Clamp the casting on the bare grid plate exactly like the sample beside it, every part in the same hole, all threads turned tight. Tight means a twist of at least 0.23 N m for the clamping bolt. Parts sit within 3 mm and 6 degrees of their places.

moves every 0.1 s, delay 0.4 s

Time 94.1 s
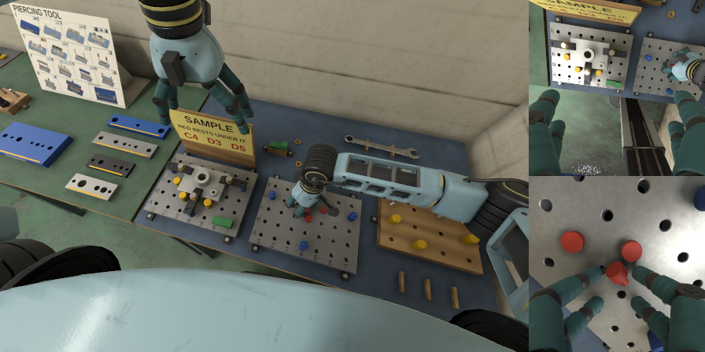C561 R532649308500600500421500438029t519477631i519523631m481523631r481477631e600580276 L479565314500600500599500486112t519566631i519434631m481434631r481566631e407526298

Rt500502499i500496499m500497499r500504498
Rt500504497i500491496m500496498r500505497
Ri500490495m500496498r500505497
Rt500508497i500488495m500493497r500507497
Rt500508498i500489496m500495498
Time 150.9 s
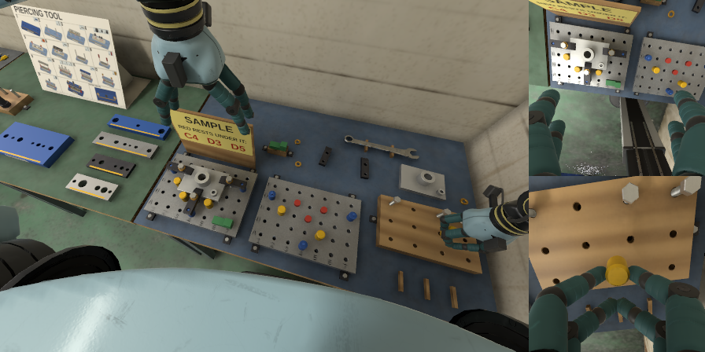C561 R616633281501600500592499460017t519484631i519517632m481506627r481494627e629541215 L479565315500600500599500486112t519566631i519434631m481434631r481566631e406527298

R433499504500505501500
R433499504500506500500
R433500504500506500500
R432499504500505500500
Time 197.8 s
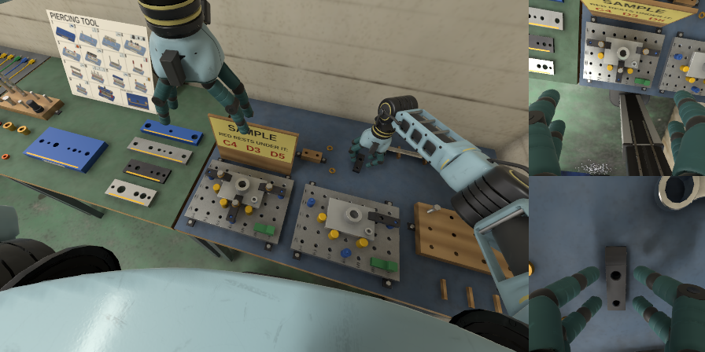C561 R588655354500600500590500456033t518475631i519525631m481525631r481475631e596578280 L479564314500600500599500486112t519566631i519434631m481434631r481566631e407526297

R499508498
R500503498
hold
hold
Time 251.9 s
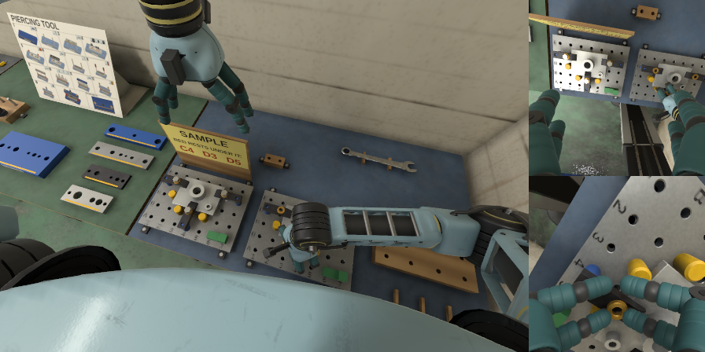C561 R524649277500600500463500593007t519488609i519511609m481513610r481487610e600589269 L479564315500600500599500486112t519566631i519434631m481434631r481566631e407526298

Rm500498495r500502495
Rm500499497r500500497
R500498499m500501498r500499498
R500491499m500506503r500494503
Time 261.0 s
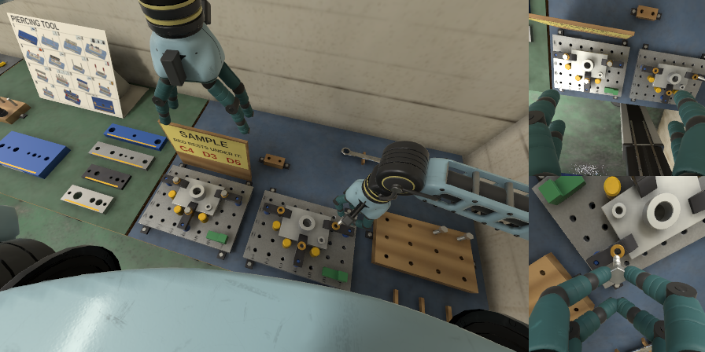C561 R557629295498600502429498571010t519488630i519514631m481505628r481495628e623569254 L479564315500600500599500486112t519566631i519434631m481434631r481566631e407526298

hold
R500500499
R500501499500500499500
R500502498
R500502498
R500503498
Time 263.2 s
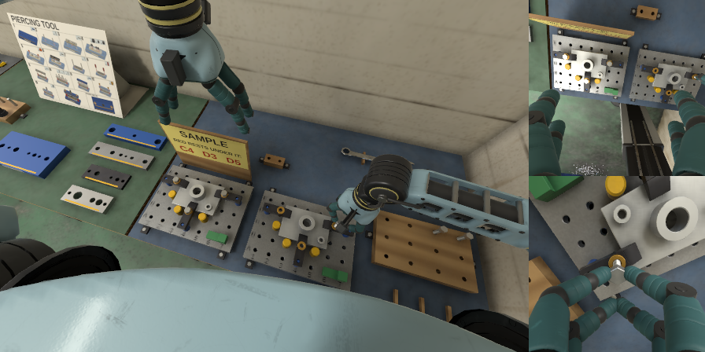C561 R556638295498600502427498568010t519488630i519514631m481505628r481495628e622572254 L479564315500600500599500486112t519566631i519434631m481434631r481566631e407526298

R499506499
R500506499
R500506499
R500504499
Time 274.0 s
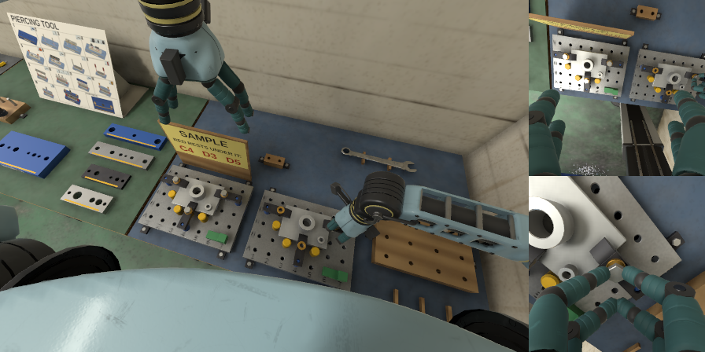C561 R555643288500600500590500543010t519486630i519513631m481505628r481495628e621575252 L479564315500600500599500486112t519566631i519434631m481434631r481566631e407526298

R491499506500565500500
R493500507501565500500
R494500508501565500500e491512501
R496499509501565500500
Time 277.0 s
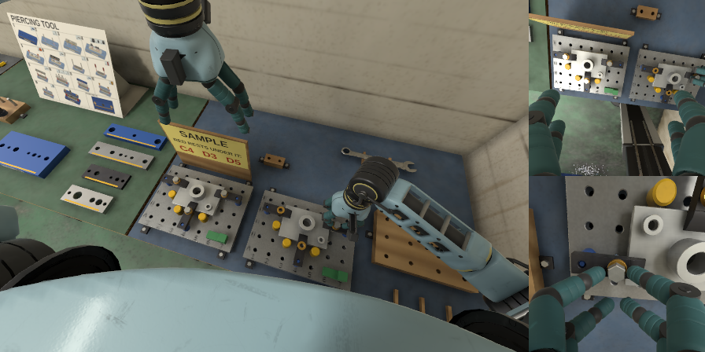C561 R554643296500600500402500519021t519481630i519518631m481512629r481488629e609597244 L479564315500600500599500486112t519566631i519434631m481434631r481566631e407526298

R491499496500435500500
R492499493500435500500
R493500491499435500500
R494500490499435500500
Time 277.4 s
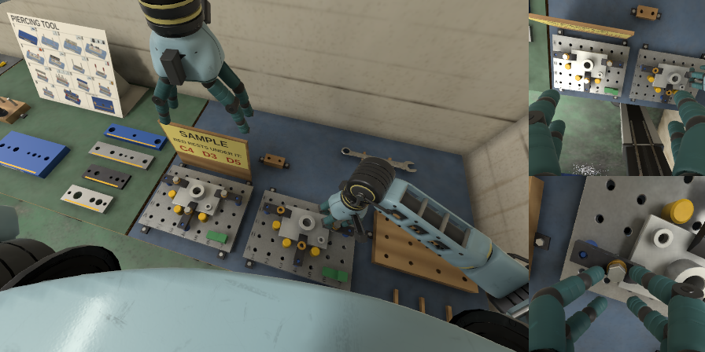C561 R552643296501600500402501480024t519480631i519520631m481519631r481481631e609596246 L479564315500600500599500486112t519566631i519434631m481434631r481566631e407526298

R496500490500435500500
R498499490500435500500
R501499489500435500500
R502499490499435500500
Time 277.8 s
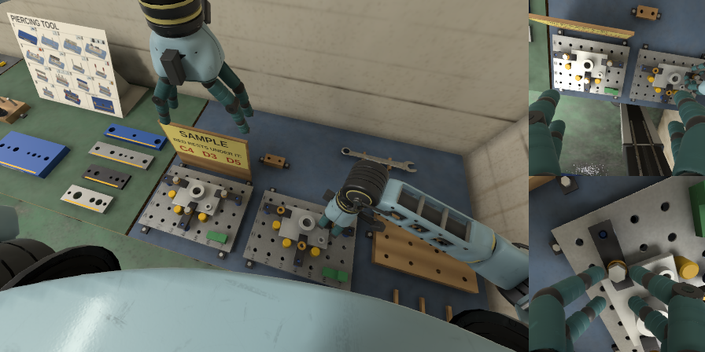C561 R550643294501600500447500415024t519480631i519520631m481520631r481480631e612592250 L479564315500600500599500486112t519566631i519434631m481434631r481566631e407526298

R504499490499435500500
R505499491499435500500
R508500492500435500500
R509500494500435500500
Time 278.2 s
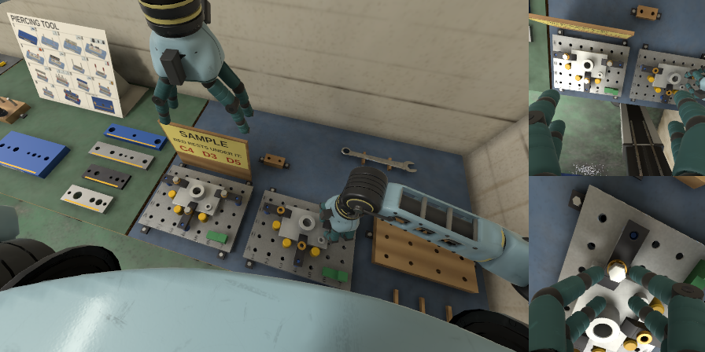C561 R549643291501600500525500403024t519480631i519520631m481520631r481480631e614587252 L479564315500600500599500486112t519566631i519434631m481434631r481566631e407526298

R510500496500435500500
R510499498500435500500
R509499500499435500500
R509499502499435500500
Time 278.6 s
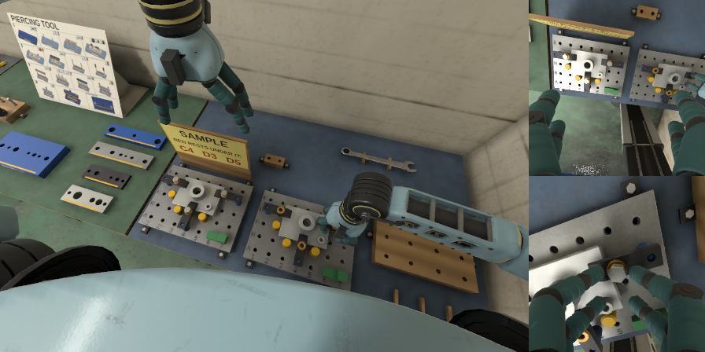C561 R551643288501600500588500452024t519480631i519520631m481520631r481480631e618582252 L479564315500600500599500486112t519566631i519434631m481434631r481566631e407526298

R508500504499435500500
R508500505500435500500
R506500506500435500500
R504499507500435500500
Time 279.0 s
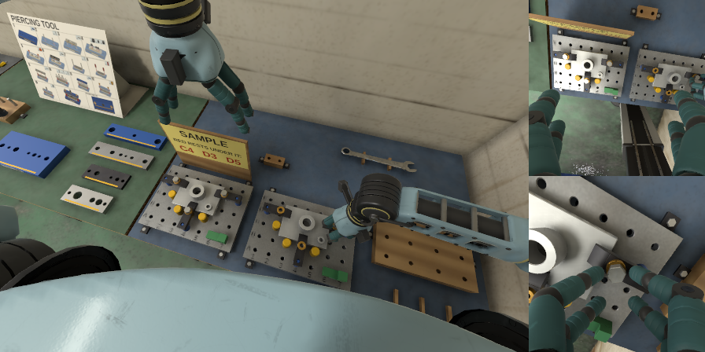C561 R555643288501600500595499530024t519480631i519520631m481520631r481480631e621577252 L479564315500600500599500486112t519566631i519434631m481434631r481566631e407526298

R502499509500435500500
R501499509500435500500
R499500508500443500500
R499500505500464500500
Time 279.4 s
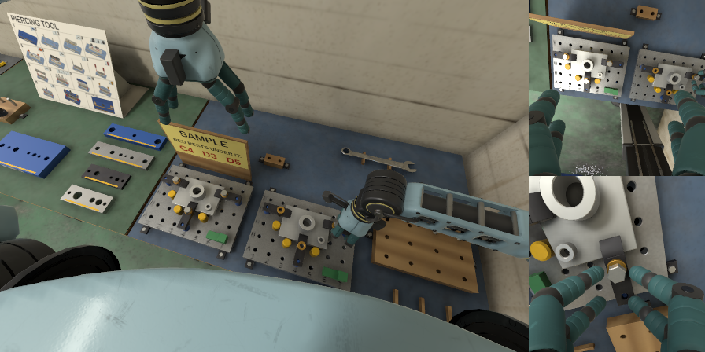C561 R557643290501600500544500590024t519480631i519520631m481520631r481480631e622573253 L479564315500600500599500486112t519566631i519434631m481434631r481566631e407526298

R499499502
hold
hold
R500500499500500500500
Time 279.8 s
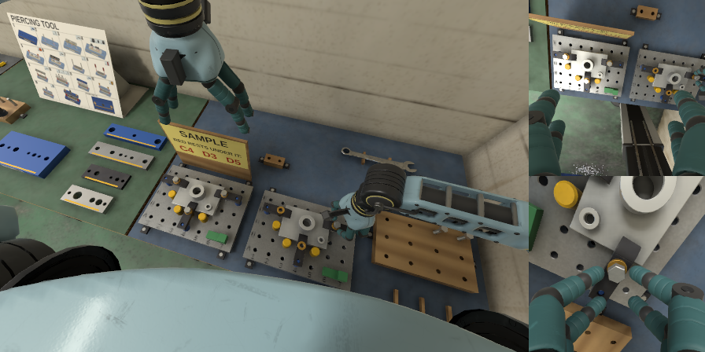C561 R558643293500600500471500596024t519480631i519520631m481520631r481480631e622571255 L479564315500600500599500486112t519566631i519434631m481434631r481566631e407526298

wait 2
Rt500505500i500495500m500495500r500505500
hold
Rt500505500i500495500m500495500r500505500
Rt500505500i500495500m500495500r500505500
Rt500500499i500495500m500495500r500505500
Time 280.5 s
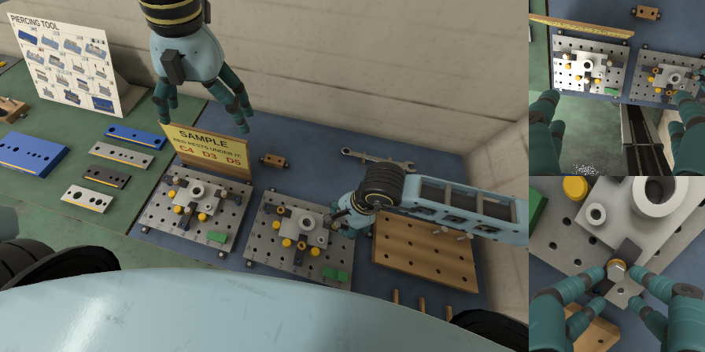C561 R558643294500600500464500593024t519480631i519520631m481520631r481480631e621571256 L479564315500600500599500486112t519566631i519434631m481434631r481566631e407526298

Rt500507497i500490496m500490496r500509496
Rt500515493i500478489m500480490r500520490
Rt500522490i500470482m500473483r500527483
R500499497500508500500t500521490m500479487r500522487
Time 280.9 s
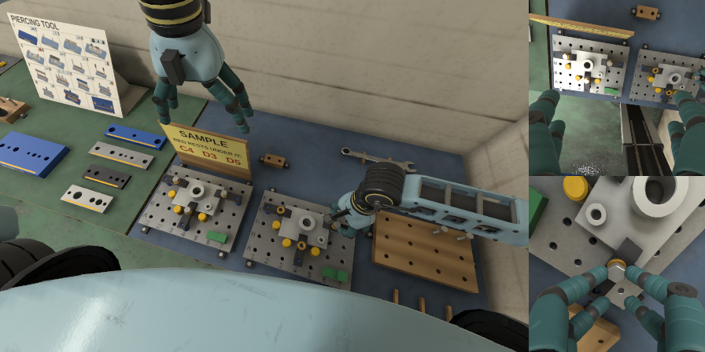C561 R557643294500600500464500593015t519484631i519516631m481515631r481485631e621571256 L479564315500600500599500486112t519566631i519434631m481434631r481566631e407526298

R500499494500529500500t500521490i500471483m500479487r500521487
R500499491500549500500
R499499490500561500500r500520488e502503494
R497499489500564500500
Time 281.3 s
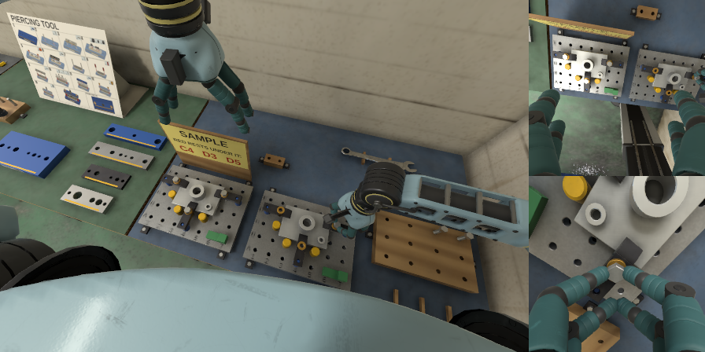C561 R558643294500600500464500593011t519486630i519513631m481505628r481495628e622571256 L479564315500600500599500486112t519566631i519434631m481434631r481566631e407526298

R495499490500565500500
R493499491500566500500
R492499492501566500500t500520491m500480488
R491499494501565500500
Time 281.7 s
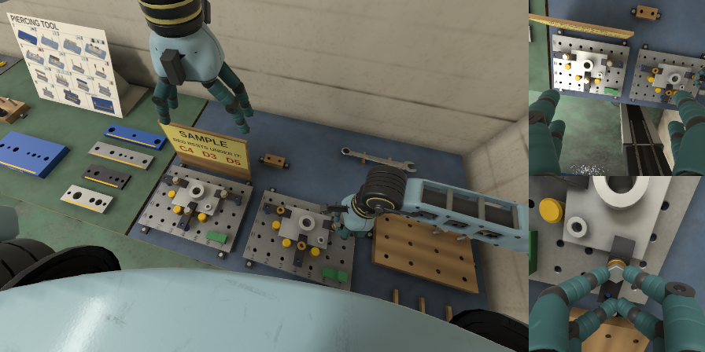C561 R558643291500600500512500599010t518486630i519513631m481505627r481495627e622572254 L479564315500600500599500486112t519566631i519434631m481434631r481566631e406526298

R490499496500565500500
R489499498500565500500
R489499500500565500500
R490499502501565500500t500519491i500472484m500481489r500519489
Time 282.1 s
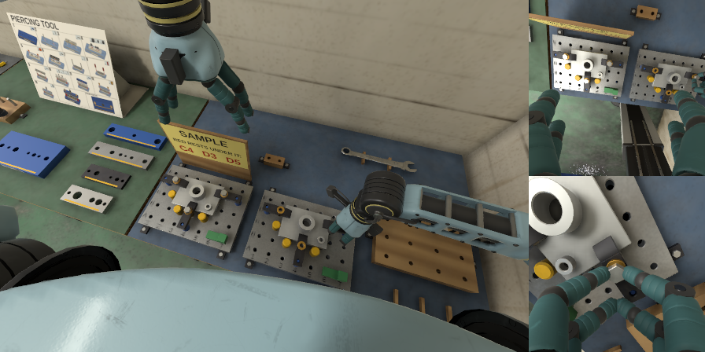C561 R556643288500600500581500559010t518486630i519513631m481505627r481495627e621574252 L479564315500600500599500486112t519566631i519434631m481434631r481566631e407526298

R491499504501565500500
R492499505501565500500
R493499507500565500500
R495499508500565500500
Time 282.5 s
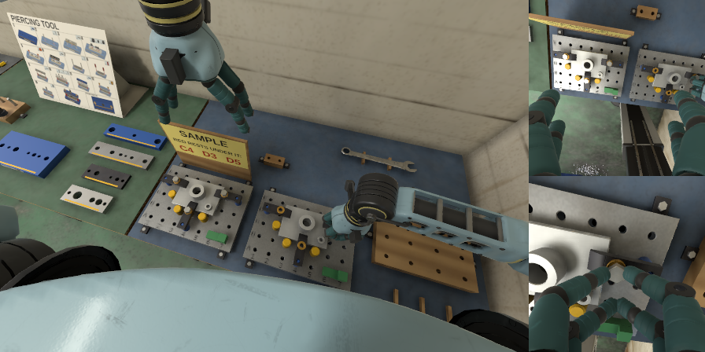C561 R552643288500600499598500483010t518487630i519513631m481505628r481495627e619579252 L479564315500600500599500486112t519566631i519434631m481434631r481566631e407526298

R497499509501565500500t501518492m500482489r500518489e491511501
R498499509501565499500
R501499509501565500500
R503499509500565500500i499472485
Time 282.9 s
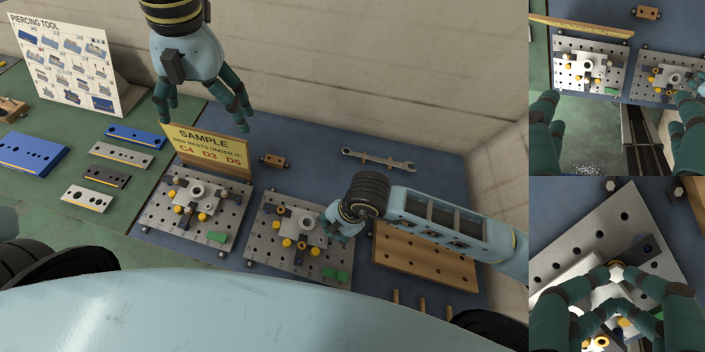C561 R550643290500600500555500417010t518487630i519513631m481505628r481495628e616585252 L479564315500600500599500486112t519566631i519434631m481434631r481566631e407526298

R505499508500565500500
R506499507500565499500
R508499505500565499500
R509499503501565499500
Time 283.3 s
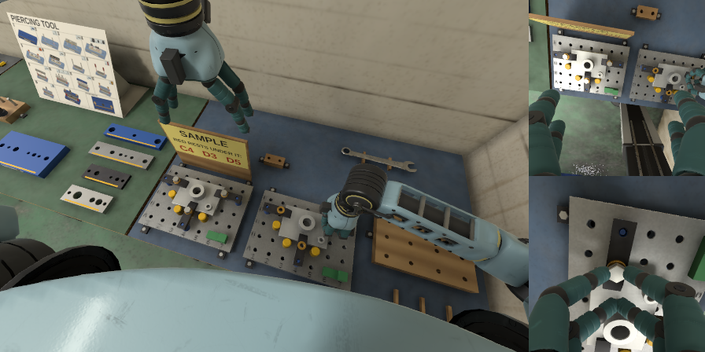C561 R549643293500600500478500403010t519487630i519513631m481505628r481495628e613589251 L479564315500600500599500486112t519566631i519434631m481434631r481566631e407526298

R509499501501565500500
R508499499500557500500t500517492i500473485m500483490r500517490
R505499499500536500500
hold
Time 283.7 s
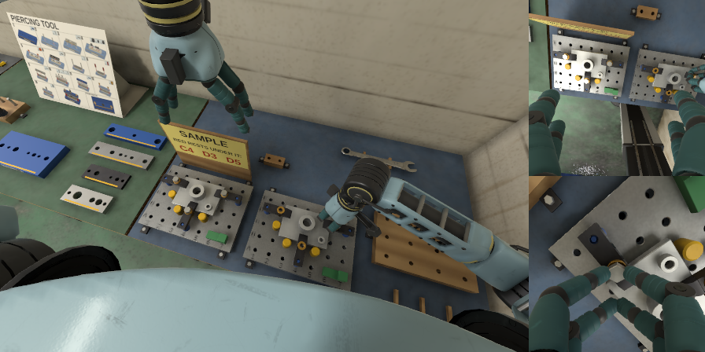C561 R551643296500600500414500449010t519487630i519514631m481505628r481495628e611593248 L479564315500600500599500486112t519566631i519434631m481434631r481566631e407526298

R500499499
hold
hold
Rt500510496i500483492m500489494r500511494
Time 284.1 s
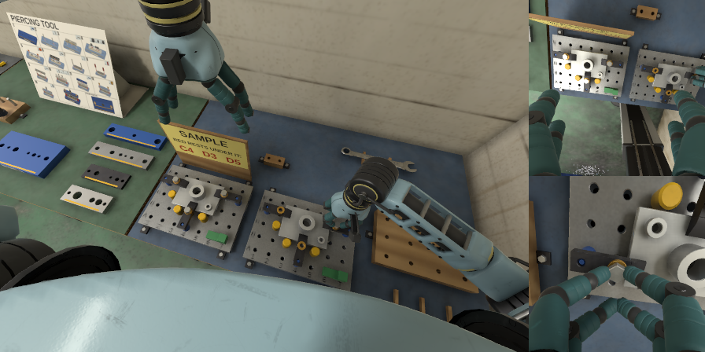C561 R554643296500600500401500516010t519487630i519513631m481505628r481495628e609597244 L479564315500600500599500486112t519566631i519434631m481434631r481566631e407526298

Rt500502499i500497499m500498499r500502499
Rt500498500i500502500m500502500r500498500
Rt500496500i500504500m500504500r500496500
Rt500494500i500506500m500508501r500492501
Rt500494500m500510502r500490502
Rt500497500m500509502r500490502
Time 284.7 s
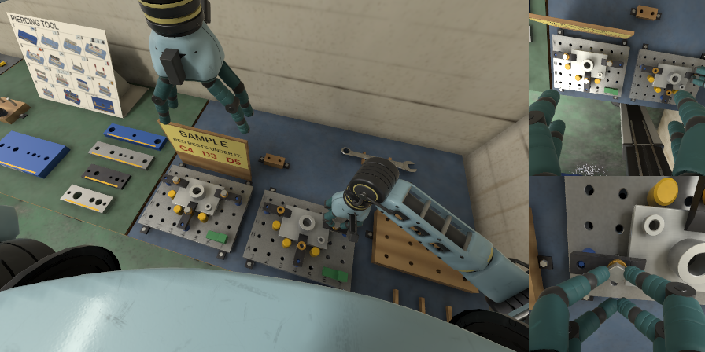C561 R554643296500600500402500518012t519485631i519514631m481506628r481494628e609597244 L479564315500600500599500486112t519566631i519434631m481434631r481566631e407526298

Rm500507502r500493502
R499499499500492500500r500495502
R495499499500472500500m500503501r500497501
R492500498500451500500
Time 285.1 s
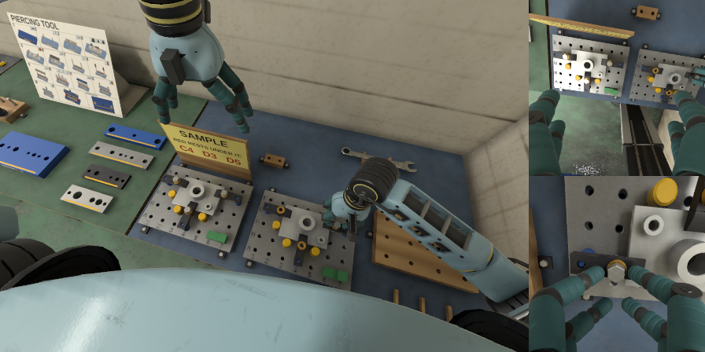C561 R554643296500600500402500518024t519479631i519520631m481514629r481486629e609597244 L479564315500600500599500486112t519566631i519434631m481434631r481566631e407526298

R490500497500439500500
R491500495500436500500
R492499494500435500500
R493499492500435500500
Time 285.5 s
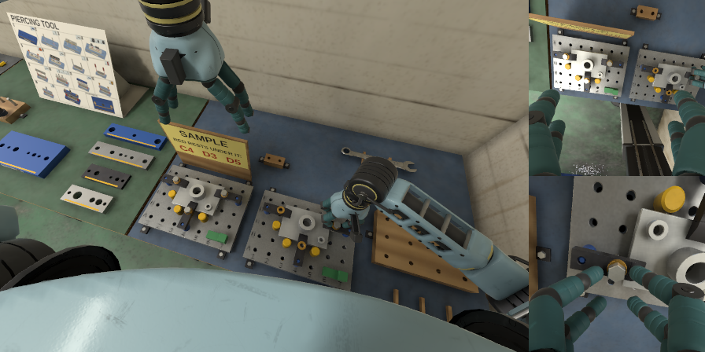C561 R553643296500600500400500499025t519479631i519521631m481519631r481480631e609596245 L479564315500600500599500486112t519566631i519434631m481434631r481566631e407526298

R494499490500435500500
R496500490500435500500
R499500489499435500500
R500500489499435500500
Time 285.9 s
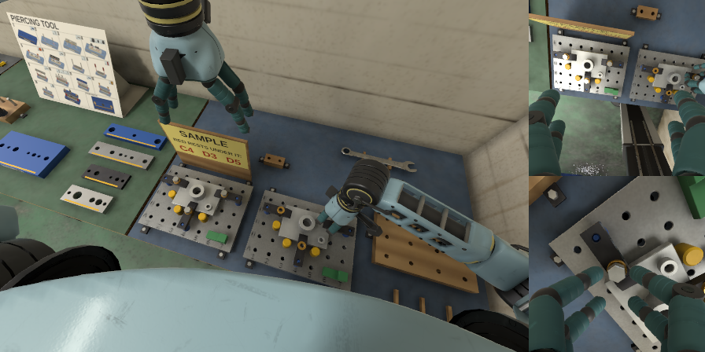C561 R550643295500600500431500428025t519479631i519521631m481520631r481480631e611592249 L479564315500600500599500486112t519566631i519434631m481434631r481566631e407526298

R502499490500436500500
R504499490500436500500
R506499491500435500500
R507500492499435500500
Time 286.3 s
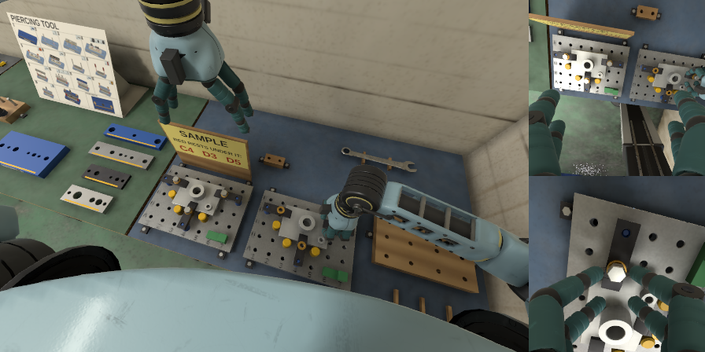C561 R549643292500600500505500400025t519479631i519521631m481520631r481480631e614588252 L479564315500600500599500486112t519566631i519434631m481434631r481566631e407526298

R508500494499435500500
R509500496500435500500
R510499498500435500500
R510499500500435500500
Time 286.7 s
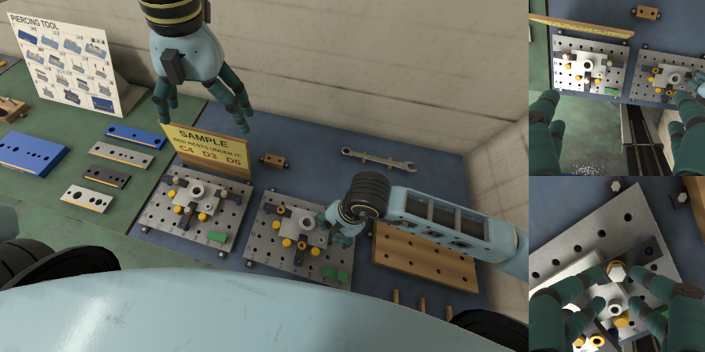C561 R550643289500600500576500435025t519479631i519521631m481520631r481480631e617583252 L479564315500600500599500486112t519566631i519434631m481434631r481566631e407526298

R510499502500435500500
R509500503500435500500
R508500505500435500500
R506500507500435500500
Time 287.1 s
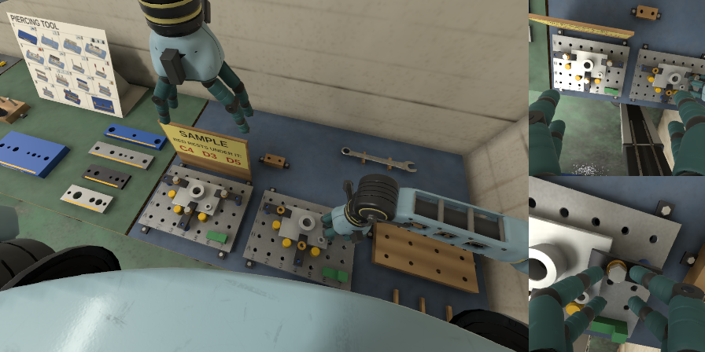C561 R554643288500600500600500510025t519479631i519521631m481520631r481480631e620578252 L479564315500600500599500486112t519566631i519434631m481434631r481566631e407526298

R504499508499435500500
R502499509500435500500
R500499509500435500500
R499500507500444500500
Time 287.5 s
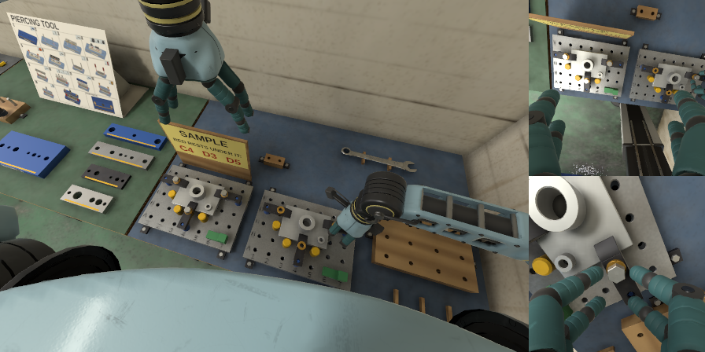C561 R557643289500600501562500579025t519479631i519521631m481520631r481480631e622574252 L479564315500600500599500486112t519566631i519434631m481434631r481566631e407526298

R499500504500464500500e498495508
hold
hold
hold
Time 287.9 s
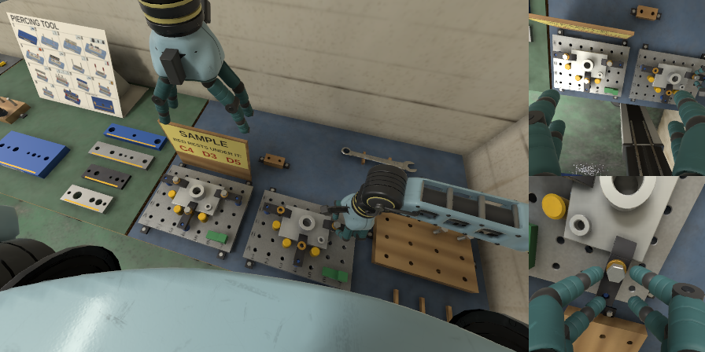C561 R558643293500600500486500599025t519479631i519521631m481520631r481480631e622571254 L479564315500600500599500486112t519566631i519434631m481434631r481566631e407526298

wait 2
Rt500503500i500496500m500497500r500503500
Rt500510500i500495500m500496500r500510500
Ri500495500m500496500
Rt500504500i500495500m500496500r500505500
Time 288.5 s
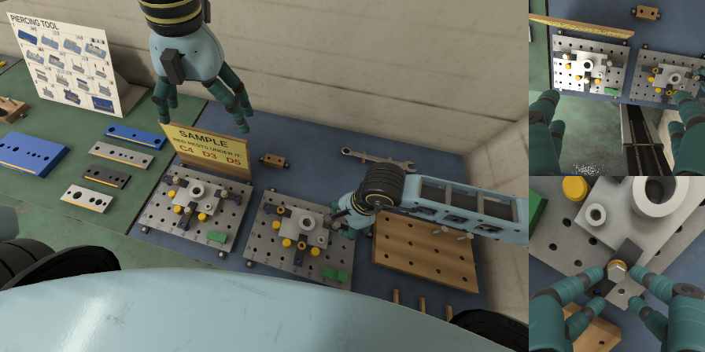C561 R558643294500600500465500594025t519479631i519521631m481520631r481480631e622570256 L479564315500600500599500486112t519566631i519434631m481434631r481566631e407526298

Rt500498500i500495500m500496500r500503500
Ri500499500m500496500
Rt500501500i500498499m500498500r500501500
Rt500509497i500488495m500491496r500510496
Rt500517493i500476488m500480490r500522489
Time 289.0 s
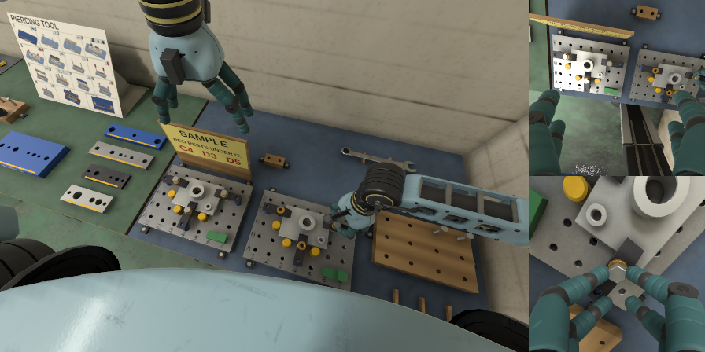C561 R558643294500600500465500594014t519485631i519516632m481516631r481488631e622570256 L479564315500600500599500486112t519566631i519434631m481434631r481566631e407526298

Rt500522489i500468482m500472483r500529482
R499499499500501500500t500520490i500470483m500479487r500522486
R500499496500518500500t500519491m500480488r500520487
R500499493500540500500i500472485r500519488
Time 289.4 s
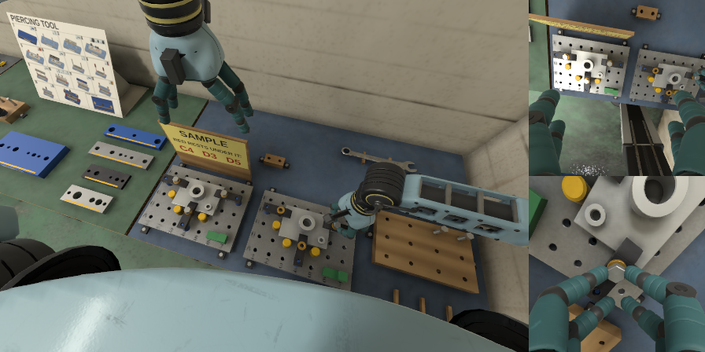C561 R558643293500600500465500594012t519485631i519514631m481510629r481493630e622570256 L479564315500600500599500486112t519566631i519434631m481434631r481566631e407526298

R500499490500556500500t500518492m500481489
R498499490500563500500
R496499490500565500500
R495499491500565500500
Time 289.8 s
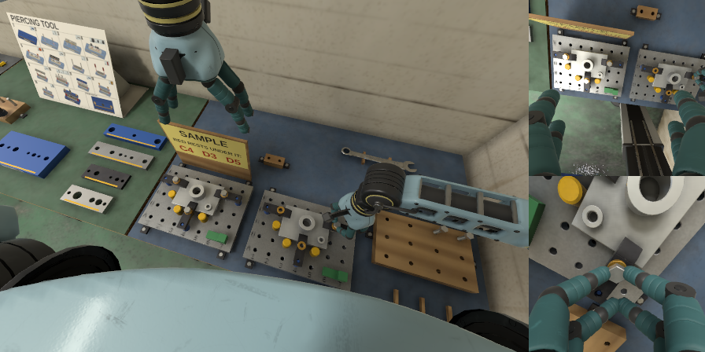C561 R558643293500600500477500597010t519487630i519513631m481507628r481496628e622570256 L479564315500600500599500486112t519566631i519434631m481434631r481566631e407526298

R493499492500565500500
R491499493500565500500i500473486m500482490r500518489
R490499495500565500500
R490499497501565500500
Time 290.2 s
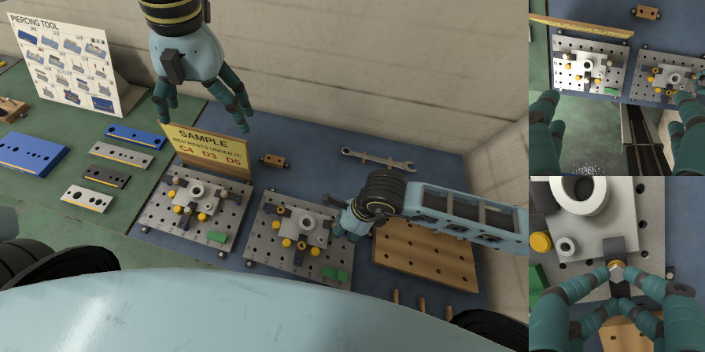C561 R557643290500600500551500586010t519487630i519513631m481507628r481496628e622572253 L479564315500600500599500486112t519566631i519434631m481434631r481566631e407526298

R490499499501565500500
R490499501500565500500t500517492i500474486m500483490r500517489e492511503
R490499503500565500500
R491499505500565500500m500483491r500517490
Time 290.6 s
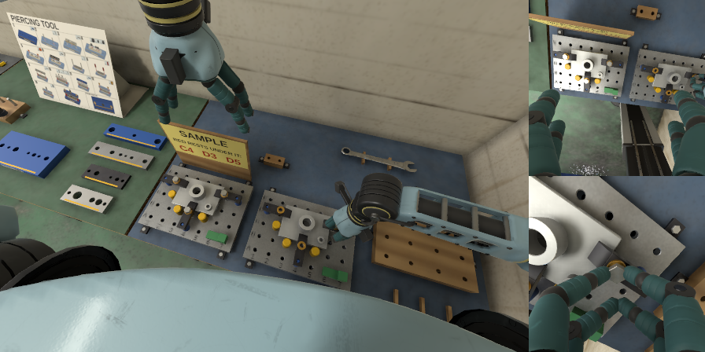C561 R554643288500600500597500523010t518487630i519514631m481507628r481496628e621576252 L479564315500600500599500486112t519566631i519434631m481434631r481566631e407526298

R493499506501565500500t500516493
R494499507501565500500
R496499508501565500500
R497499509500565500500
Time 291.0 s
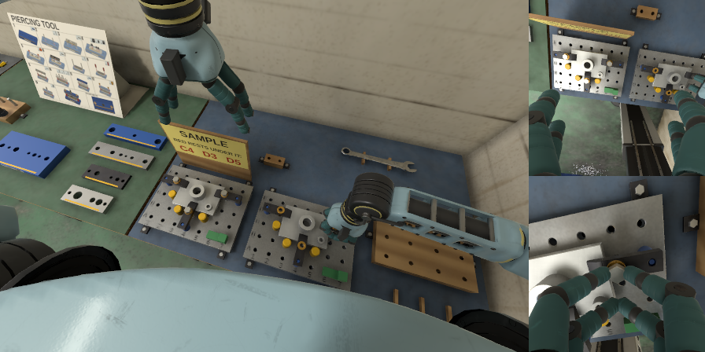C561 R551644288500600500584500445010t518487630i519514631m481507628r481496628e618581252 L479564315500600500599500486112t519566631i519434631m481434631r481566631e407526298

R500499509500565500500
R502499509500565500500
R503499508501565499500
R505499507500565499500
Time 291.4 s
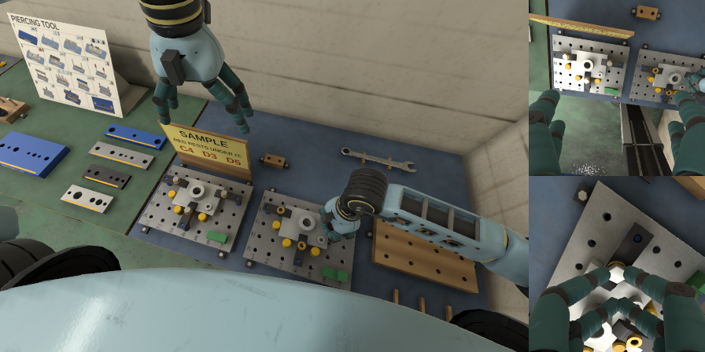C561 R549644291500600500518500402010t518487630i519514631m481507628r481496628e615586252 L479564315500600500599500486112t519566631i519434631m481434631r481566631e407526298

R507499506500565499500
R508499504500565500500
R509499502501565500500
R509499501501563499500
